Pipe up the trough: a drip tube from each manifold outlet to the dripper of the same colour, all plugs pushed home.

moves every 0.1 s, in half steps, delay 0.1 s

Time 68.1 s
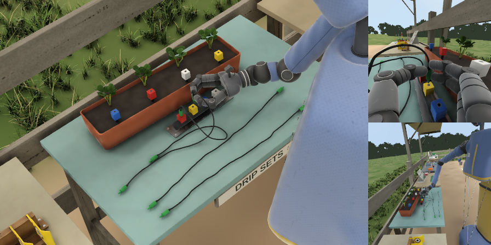C547 R472880626405505470470503595004t500484658i515507660m485513660e618781638

hold
Rm500494497
hold
hold
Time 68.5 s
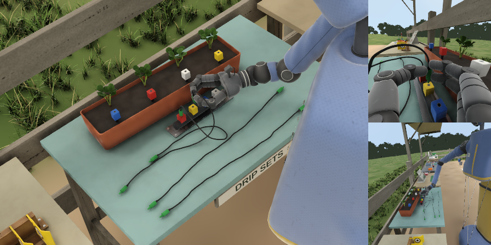C547 R472880626405505470470503595004t500484658i515507660m485513660e618781638

hold
hold
hold
hold
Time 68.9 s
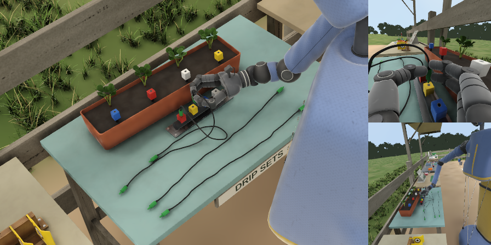C547 R472880626405505470470503595004t500484658i515507660m485513660e618781638

R499498498t500511494i500490494m500490495
R499502496501500502500t500518489i500484490m500484491
R499506496499500504500t500522486i500481488m500481489
R499508498i500480487
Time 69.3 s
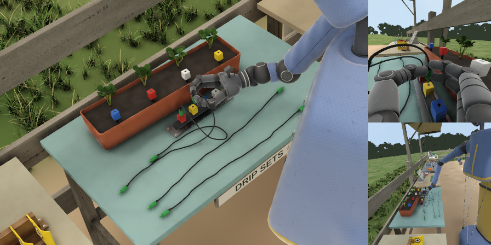C547 R472880626405504470470503595002t500486657i515507660m485512660e617782638

R499508498499500504500t500521486m500481489
R497506497
R497506497t500518489i500483490m500484491
R497502499501502502500t500515491i500485491m500486492
